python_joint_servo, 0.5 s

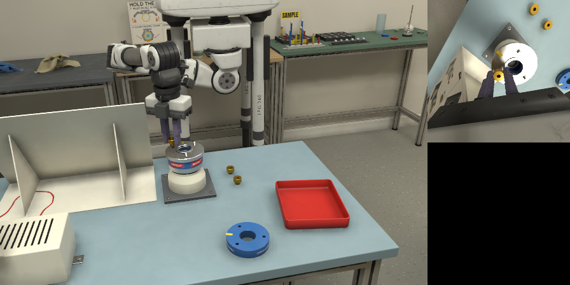R joints 83 105 -73 110 -69 100 -120, 633 -189 144, 0 0 -100, 49 87 0, 21. Torso joints 556. Base. Camera 1557 -156 588, -89 7 -45, 10 99 -4
arm.servo_j([1.457, 1.839, -1.274, 1.912, -1.210, 1.752, -2.102])
arm.gripper.move(0.021)
torso.move(0.556)
base.move(0.000, 0.000, 0.000)

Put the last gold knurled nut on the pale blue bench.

arm.servo_j([1.444, 1.867, -1.243, 1.880, -1.179, 1.780, -2.101])
arm.gripper.move(0.009)
